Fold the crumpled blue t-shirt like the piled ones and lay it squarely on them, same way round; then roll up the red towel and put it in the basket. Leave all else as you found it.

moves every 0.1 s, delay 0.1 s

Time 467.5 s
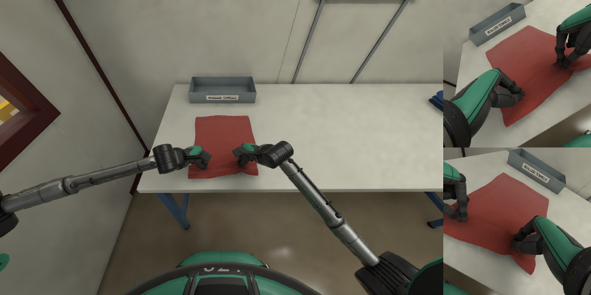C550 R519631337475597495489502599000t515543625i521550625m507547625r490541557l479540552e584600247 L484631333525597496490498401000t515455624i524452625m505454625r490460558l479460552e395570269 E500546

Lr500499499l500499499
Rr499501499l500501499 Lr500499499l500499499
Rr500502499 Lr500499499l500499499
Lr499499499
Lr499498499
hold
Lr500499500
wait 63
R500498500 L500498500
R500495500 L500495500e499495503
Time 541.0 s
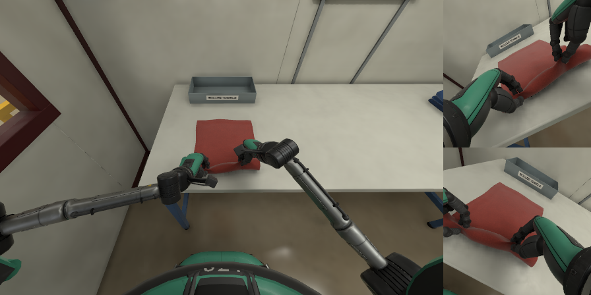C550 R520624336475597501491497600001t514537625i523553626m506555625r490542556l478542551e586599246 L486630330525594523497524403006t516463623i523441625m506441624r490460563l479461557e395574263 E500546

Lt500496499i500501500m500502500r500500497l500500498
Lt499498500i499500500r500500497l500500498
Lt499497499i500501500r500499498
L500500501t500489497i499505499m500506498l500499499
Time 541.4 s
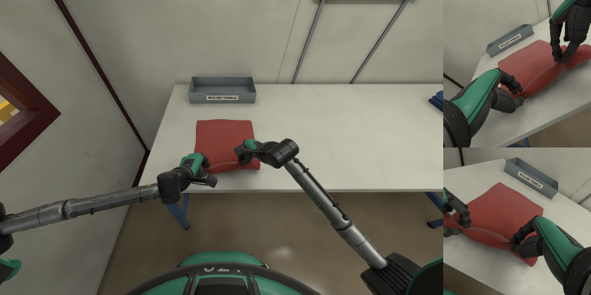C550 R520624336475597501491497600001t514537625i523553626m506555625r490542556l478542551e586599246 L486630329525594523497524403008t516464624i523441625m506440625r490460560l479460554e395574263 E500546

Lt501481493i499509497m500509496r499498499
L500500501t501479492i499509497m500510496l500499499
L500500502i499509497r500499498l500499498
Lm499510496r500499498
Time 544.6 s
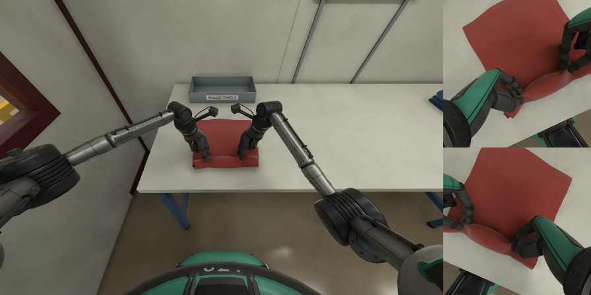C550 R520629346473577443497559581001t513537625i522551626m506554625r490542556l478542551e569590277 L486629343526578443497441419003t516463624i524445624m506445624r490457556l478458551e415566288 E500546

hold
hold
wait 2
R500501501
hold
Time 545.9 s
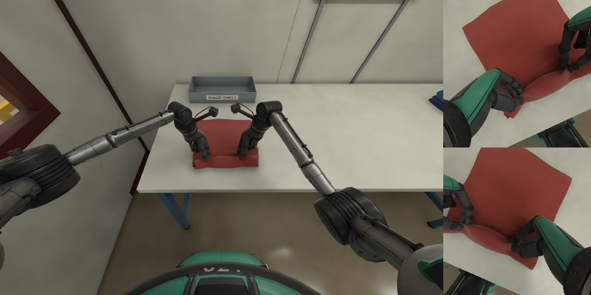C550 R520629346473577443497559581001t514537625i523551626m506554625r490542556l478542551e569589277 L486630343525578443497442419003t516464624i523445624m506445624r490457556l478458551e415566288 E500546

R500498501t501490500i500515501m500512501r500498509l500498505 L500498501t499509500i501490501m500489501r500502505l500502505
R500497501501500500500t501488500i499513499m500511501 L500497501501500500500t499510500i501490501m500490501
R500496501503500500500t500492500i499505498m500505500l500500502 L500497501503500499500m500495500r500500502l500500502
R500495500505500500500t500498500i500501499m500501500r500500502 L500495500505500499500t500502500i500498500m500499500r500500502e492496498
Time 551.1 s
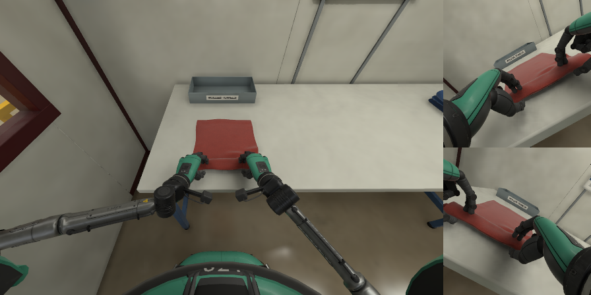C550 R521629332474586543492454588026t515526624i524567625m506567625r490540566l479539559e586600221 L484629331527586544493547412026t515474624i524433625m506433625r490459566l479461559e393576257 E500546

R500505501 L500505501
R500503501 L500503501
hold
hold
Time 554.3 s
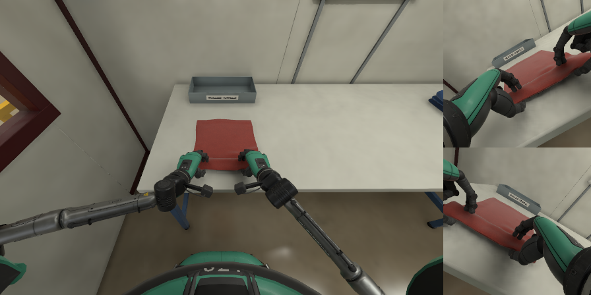C550 R521629334474589538492459591032t515523624i524570625m507570625r490541565l479539560e586601225 L485629333526589538492541409032t515476624i524429625m507430625r491460566l478461559e394576259 E500546

R500499503496500499500 L500499502495500501500
R500499502496500500500 L500499502495500501500
R500501502497500500500 L501501502
R500505502498500500500 L500505502499500500500
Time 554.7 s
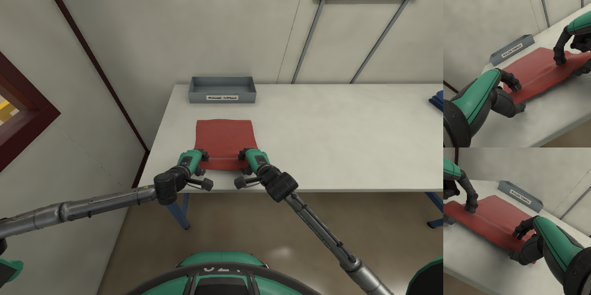C550 R521629335475591532492465593032t515523624i524570625m507570625r490540566l479539560e587601229 L485628334525591532492535407032t515476624i524429625m507430625r491460566l478461559e394574261 E500546

R500506501 L500506501
R500504500 L500505500
R500502500
L500501500
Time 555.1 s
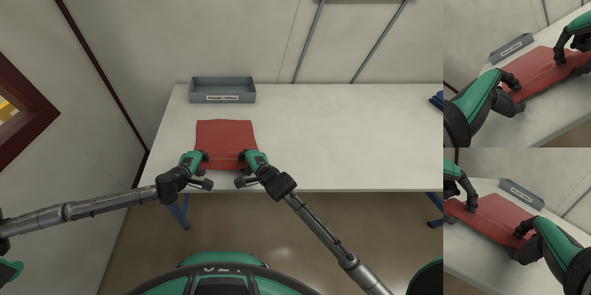C550 R521631335475592531492466594032t515523624i524570625m507570625r490540566l479539560e587601229 L485631334525591532492535407032t515476624i524429625m507430625r491460566l478461559e394575261 E500546

hold
hold
R500501500496500499500 L500500500495500500500
R500501501492500499500 L500501500491500500500
L500500501494500501500
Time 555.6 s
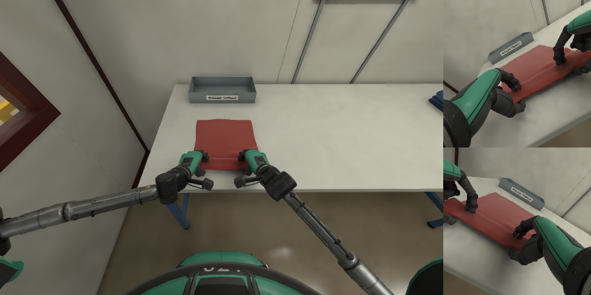C550 R521631335475592529492468594031t515524624i524570625m507570625r490540566l479539560e587601230 L485631334525592529492532406032t515476624i524429625m507430625r491460566l478461559e394575262 E500546

R500500500498500500500
hold
hold
R500500501t500502500i500498500m500497500 L500500501t500498500i500502500m500502500
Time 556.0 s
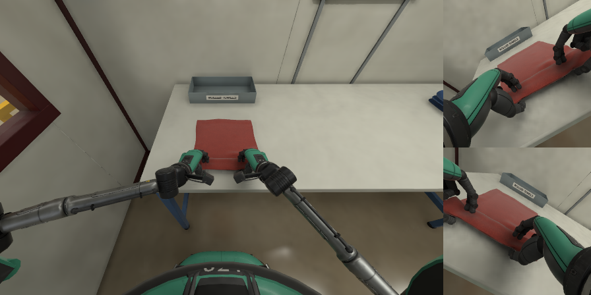C550 R521631335476594525492473596032t515523624i524570625m507570625r490540566l479539560e587601233 L485631334525594525492527404032t515476624i524429625m507430625r491460566l478461559e395574263 E500546

R501499503t500504500i500495500m500495500 L500500503t500496500i500504500m500504500
R501499503t500504500m500495500 L500499504t500496500i500504500m500504500
R500499503t500504500i500495500m500495500e503499504 L500499503t500496500i500504500m500504500
R500499503t500504500i500495500m500495500 L500499502t500497500i500504500m500504500
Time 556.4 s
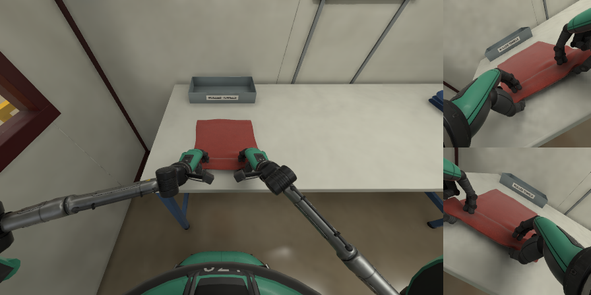C550 R521631336476594525492473596025t515526624i524566625m507567625r490540566l479539560e587601233 L485631335525594525492527404025t515473624i524433625m507433625r491460566l478461559e395574263 E500546

R500499502 L500499502t500497500i500504500m500504500
R500499502t499504500 L500499502t500501500i500499500m499500500
Rt500508498i499496499m499495498l500500499 L500499502t500492498i499503499m500504499r500500499l501500499
Rt501516495i499492497m499491496r500500497l500500497 Lt501483495i499508498m500507497r500500497l501500497
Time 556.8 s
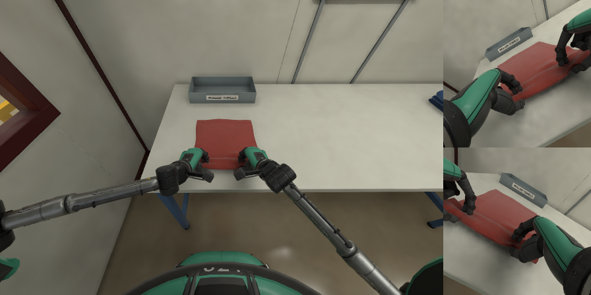C550 R521630337476594525492473596018t515529624i524562625m507563626r490540566l479539560e588600235 L485631336525594525492527404019t515471624i524437625m506437625r491460566l478461559e395574264 E500546

Rt502518494i498491497m499490496l501500497 Lt502478493i499511497m500510496
Rt501510497i499495499m500494498r500500497 Lr500500497l501500497
Rt500506498i499497499m500496498r500500497l501501498 Lt501488496m499507498r500500497l501500497
Rt500504499i500497499m500496499l500500498 Lt500491497i499504499m499506499
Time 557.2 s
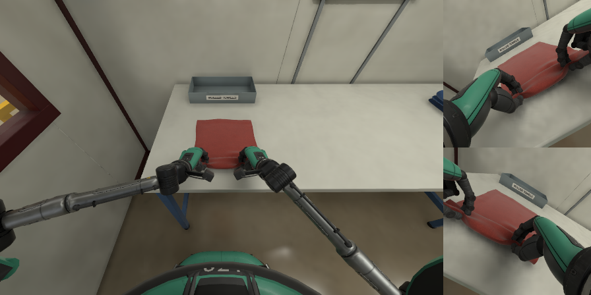C550 R521630337476594525492473596004t516539622i523557624m506558624r490540563l479539557e588600235 L485630336525594525492527404004t517460622i523442624m507440623r491460563l479461556e395574264 E500546

Rr500500497l500500498 Lt500490496i499505499m499507498r499500497l500500498
R500501501t501511496i499493498m500493497r500500497l500500498 Lt501486495i499508498m500509497r499500497l500499498
Rt501516494i499491497m500491496l500501498 L500501501t501485494
R500500502m499491496r500501498l500501498 L500501502t501484493i499508497m500509496r500499498
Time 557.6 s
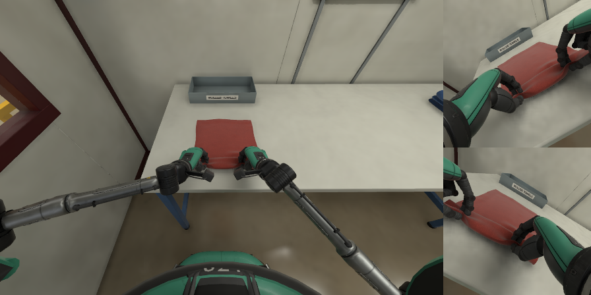C550 R521630337476594525492473596004t516538622i523557624m506558624r491540559l479540554e588600235 L485630336525594525492527404003t517461622i523443624m506441624r490460559l479461553e395574264 E500546

R500500502m499491496l500501498 L500500502t501483493m499510496r500499498l500499499e500498503
Rt501516494i498491497m499490496 Le500498503
Rr499501499 Lr500499499
Rl500501499 Li498508497r500499499l500499499
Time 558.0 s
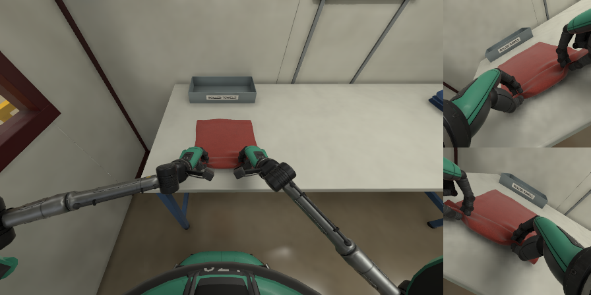C550 R521630338476594525492473596002t516539622i524556624m506557624r491541557l478541552e588600235 L485630337525594525492527404003t517461623i523444624m506442624r490460557l479459552e395573265 E500546

Rt501517494m500490496r499501499
Rt501517493r500501499 Lr500499499
Ri498490496m499489495r500502499 Lr499498499
Rt501518493
R500499499498500501500 L500499500498500499500
R500497498496500501500 L500496500496500499500
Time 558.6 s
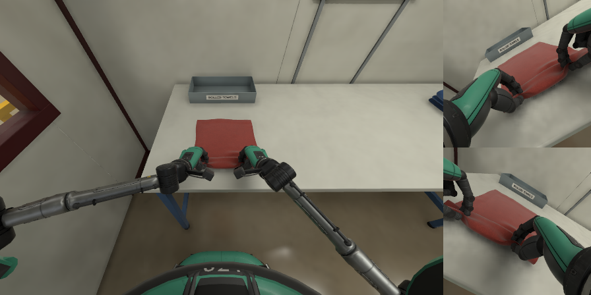C550 R521630338475594524492473596002t516539623i523556625m506557625r490543556l478542551e588600235 L485630336525594524492527404003t516461623i522444624m506442624r490457556l478458551e395573265 E500546

R500494497494499500500 L500493499493500500500
R500491496492499500500 L501491499491500500500i499509497
R500491498489500501500 L500491502490500499500
R500491503488501501500 L500492505489499499500t501482493
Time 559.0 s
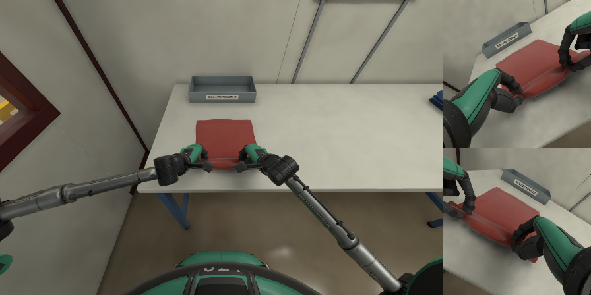C550 R521628336475596514491483598002t516539623i523556625m505556625r490543556l478542551e589600238 L485627336525596514492516402002t516461623i523444624m506443624r490457556l478458551e395570267 E500546

R500492508488501500500 L500492508488499500500m500509496
R500493511488501500500 L500493510488499500500
R500495512488501501500 L499495512488499500500
R500496511488501500500 L500496512488499500500t501481492i499509497m499509496
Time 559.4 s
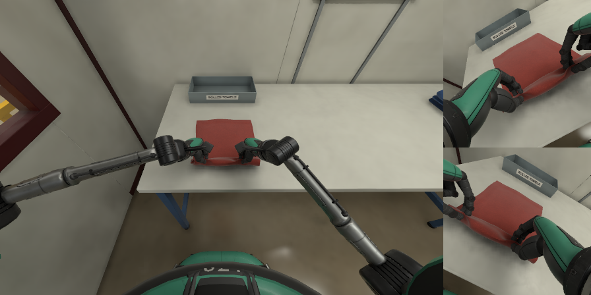C550 R521625339474597497493501600002t516539623i523556625m505556625r490543556l478542551e586599248 L484625339526597498494499400002t516461623i523444624m506444624r490457556l478458551e396567272 E500546

R500497512488501500500 L500497512488499500500
R500498512489501500500 L500498511489499500500e510493515
R500499513489501501500 L500499512489499500500m500509496
R501500513488501501500 L500500512488499500500
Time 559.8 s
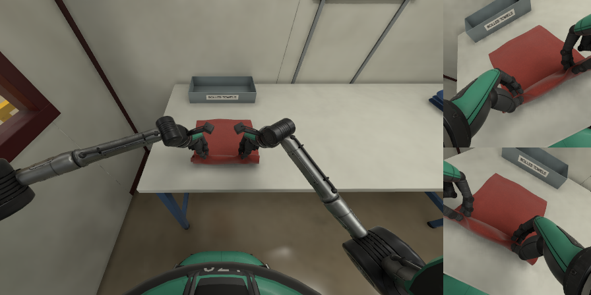C550 R521624343474595481494518598002t515539623i523555624m505556625r490543556l478542551e581597258 L485624343526595481495482402002t516462623i523446624m506444624r490457556l478458551e400565278 E500546

R500501512488501500500 L500501511488499500500t501480492
R500502511489501500500 L500502511489499499500
R500503511489501500500 L500503511489499499500m499509496
R500504511489501500500 L500504510488499500500i498508497
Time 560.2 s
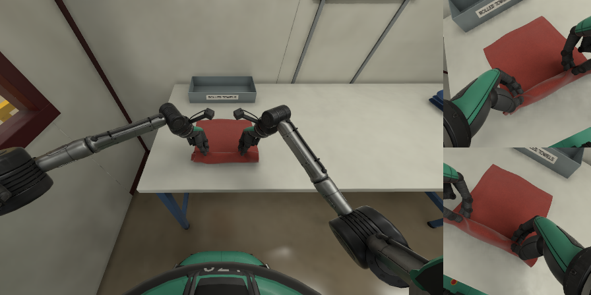C550 R521624348473590465495535594002t515538623i523555624m505556625r490543556l478542551e576594268 L485624347528590465496465406002t516462624i523446624m507444624r490457556l478458551e406564283 E500546

R500505511488501500500 L500505510488499500500
R500506511488501500500 L500506511489499500500
R500507510490501500500e491485519 L499508510490499501500t502479491
R500508509492500500500i498490497e494485517 L500508508491500501500
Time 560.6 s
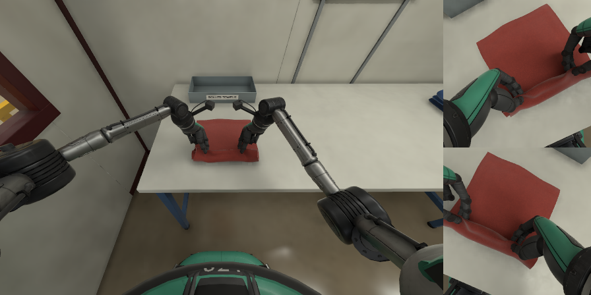C550 R521627352472582450496551586002t515538623i523555624m505555624r490543556l478542551e571589277 L485627351528582450497449414002t516463624i523446624m506445624r490457556l478458551e414564289 E500546

R500506507494500500500e496487514 L500506506494500500500
R500504505496500500500t502520492e498491510 L500505504496500500500
R500501503498501500500m500490496 L500502502498500500500
Ri499490496
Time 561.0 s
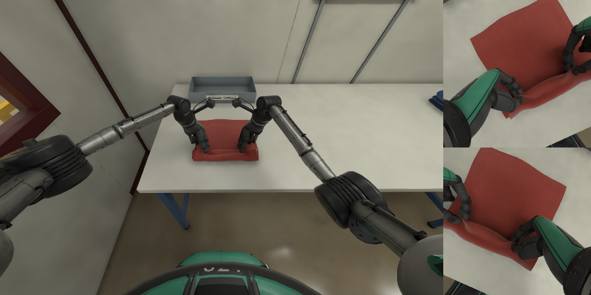C550 R521629355473577443496558581002t515538624i523554625m505555624r490543556l478542551e569583284 L485629353528577443497441419002t516463624i523447624m506445624r490457556l478458551e421564292 E500546

L500500500
R500500499t502521492m500490495
hold
Rm499489495
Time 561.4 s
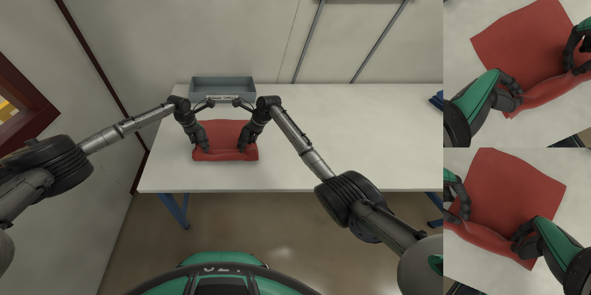C550 R521629355472577443497559581002t516537624i524554625m507554625r490543556l478542551e568583284 L485629354528577443497441419002t516463624i523447624m506445624r490457556l478458551e421564292 E500546

Rt501522491i497490496
hold
R500500502499500500500 L500500501498500500500
R500501503497499499500t502522491 L500501503497500501500
R500501504496499499500i498489496 L500501504497500501500
R500501504496500500500 L500501503497500501500
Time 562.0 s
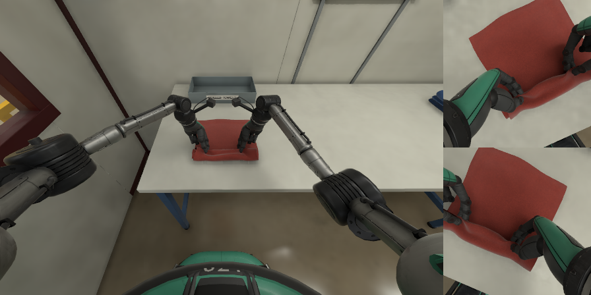C550 R521630355473576441497560580001t516537624i523554625m507554625r490543556l478542551e567582285 L485630354528576441497439421002t516463624i523447624m506445624r490457556l478458551e423564293 E500546

hold
Rt502523491
L500499500
hold
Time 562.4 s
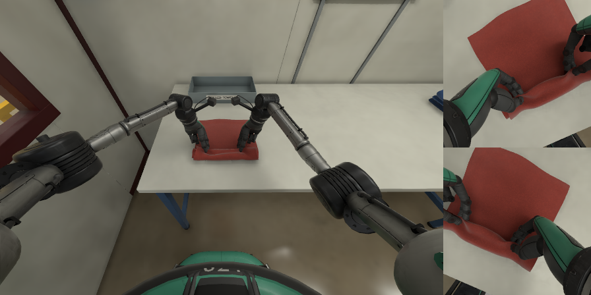C550 R521630356473574439497563578001t516537624i523553625m506554625r490543556l478542551e566580287 L485630355527575439498437422002t516463624i523447624m506445624r490457556l478458551e425564294 E500546

Rm499489495
hold
Rt502520492i498492496m499491495r500500501l500500501 Lt501481493i499505498m499507497r500500501l500500501
R500499501t500507497i500502499m499501498r500499502l501498503 L500499501t500494497i500496500m500498500r501502503l501501503
R500498501t499492500i501513500m500513500r500498505l501498506 Lt500509500i501486501m500488501r500501505l501502507
R500497501t499486500i500516500m500516500r500498508l501498506 L500498501t499514500i501484501m501485501r500501505l500502505
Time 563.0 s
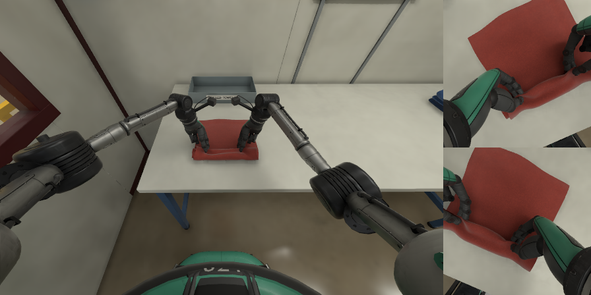C550 R521630356473574439497563578002t516537624i523555625m506555625r490543557l478541552e566580287 L484630355527575439498437422003t516463624i523445624m506444624r490458557l478459552e426564294 E500546

R500497501501500500500t499483500i500515500m500515500 L500497501t499517501i501487501m500486501
R500498501502500500500t500491500i500507500m500511500r500499505l500499503 L500497501502500500500t500509501i500494501m500488502r500500502l500500502
R500498500504500500500i500501500r500500502l500500502 L500498501504501499500t500503500i500499500m500491501r500500502
R500496500505500500500m500505501r500500501l500500501 L500497501505501499500t500499500r500500502l501500502
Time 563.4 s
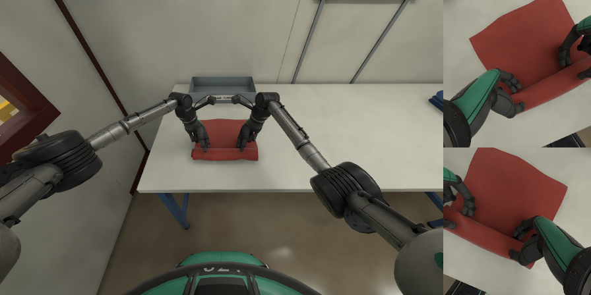C550 R521629357473575440497562579034t515522624i524572625m506570624r490540565l479539558e566580287 L485628356527575440498438421033t515478624i524429625m506430625r490459562l478461557e425563294 E500546

R500495501506500500500t500501500 L499495501506500500500t500499500m500496501r500500502
R500494501508499500500m500500501 L500494500508500500500
R501493500509499500500m500497500 L500493500508501499500m500503500r500501501
R500493499508500500500m500496500 L500493500508501499500m500505499r500501501
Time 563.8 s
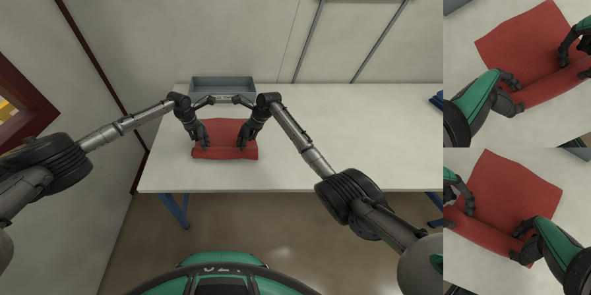C550 R521627357473581447496554584035t515523624i524571625m506575625r490540566l479539559e569583284 L484627356527581447497446416035t515477624i524430625m506424626r490459565l479461559e420563292 E500546

R500493500508500500500 L500493500508501499500
R500494500508499500500m500498500 L500494499508501499500m500502500r500500501e486496495
R500495499508499501500 L500495498509501499500
R500497496508500501500 L499496496509500500500
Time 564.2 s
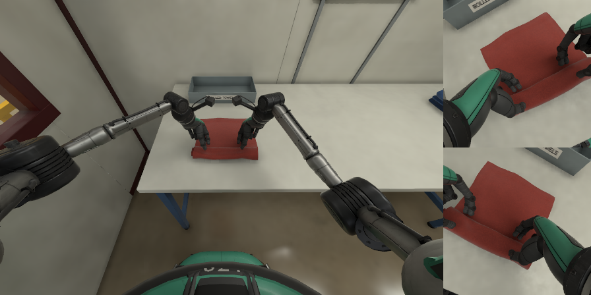C550 R521624358474587458496543590033t515523624i524570625m506571625r490540566l479539559e572586281 L485624356527586457495457410033t515477624i524430625m506429625r490460566l479461559e415562290 E500546

R500497494509500500500 L500497494508500500500
R500498493509499500500 L500498493508500500500
R500499494508499500500 L500499494508501500500
R500499494508500500500 L500499494508501500500
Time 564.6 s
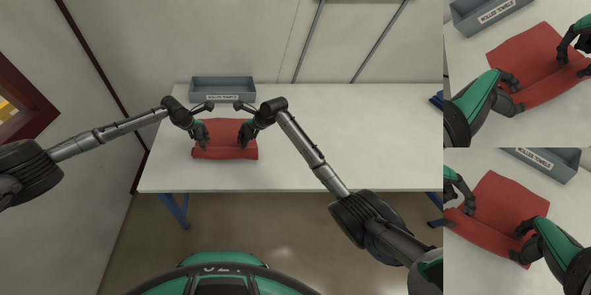C550 R521623356473591469495530595032t515523624i524570625m506571625r490540566l479539559e577589275 L484623355527591469495469405033t515477624i524430625m506429625r490460566l479461559e409562287 E500546

R500499494508500500500 L500499494508500499500
R500499494508499500500 L500498493508500499500
R500499494508499500500 L500498493508501500500
R500499493508499500500 L501498493509501500500
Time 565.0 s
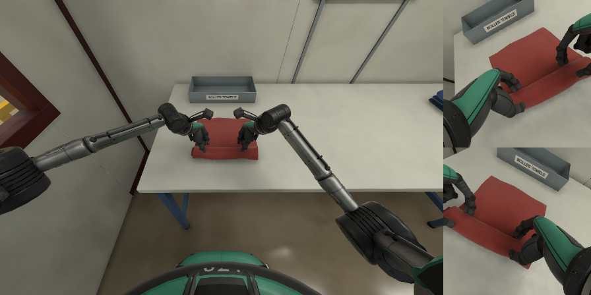C550 R521623354474594480494519598032t515523624i524570625m506571625r490540566l479539559e580592269 L484623353527594480494481402033t515477624i524430625m506429625r490460566l479461559e404563283 E500546

R500499493509500500500 L500499494509500500500
R500499494509500500500 L500499494508500500500
R500499494508499500500 L500500493508501500500
R500500494508499500500 L500500494508501500500
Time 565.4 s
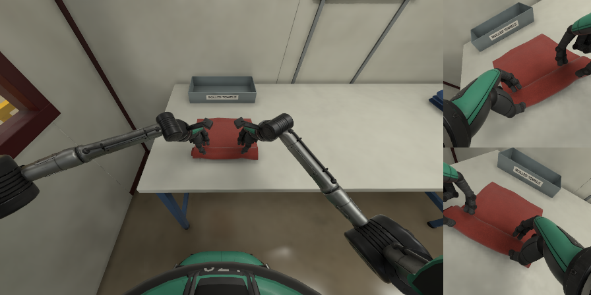C550 R521622352474596493494506600032t515523624i524570625m506571625r490540566l479539559e583594263 L484622350527596492493494400033t515477624i524430625m506429625r490460566l479461559e401564279 E500546

R500501494508500500500 L500501494508500500500
R500501494508500500500 L500501493508500500500
R500501494508500499500e508501486 L500501493509500500500
R500501493509500499500 L500501494509500500500
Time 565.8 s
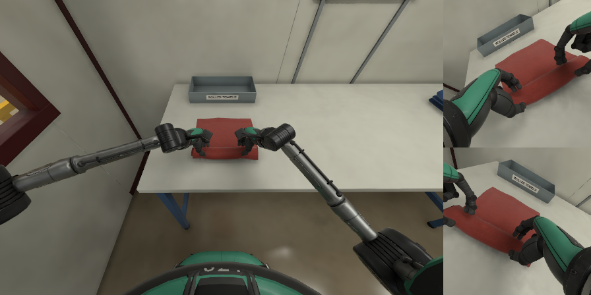C550 R521623350474596504493494600032t515523624i524570625m506571625r490540566l479539559e586596256 L484623348527596504492506400033t515477624i524430625m506429625r490460566l479461559e398566275 E500546

R500501494509500500500 L500501494508500501500
R500502494508500500500 L500501494508500501500
R500501494508499499500 L500502494508500500500e496503493
R500502494508499499500 L500502493508500500500
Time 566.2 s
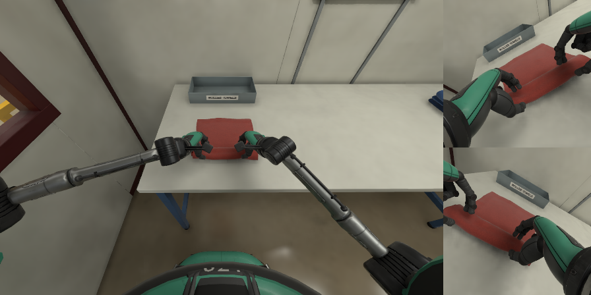C550 R521623348474595517493481598032t515523624i524570625m506571625r490540566l479539559e589597250 L484623346526595516492519402033t515477624i524430625m506429625r490460566l479461559e397569271 E500546

R500502494508500500500 L500501494508501501500
R500501495507500500500 L501501494508501501500
R500501496506500499500 L500501495506500500500
R500501497504500499500 L500501497504500500500
